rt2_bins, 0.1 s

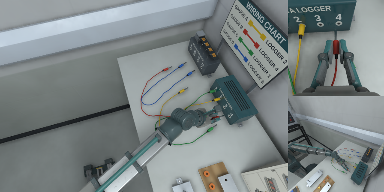R 328 -806 68, -1 -82 -57, -100 2 -1, 12. Base. Camera 159 -438 804, 45 -10 -89, -28 -96 -4

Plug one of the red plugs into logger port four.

0 128 127 127 129 129 128 255 128 128 128
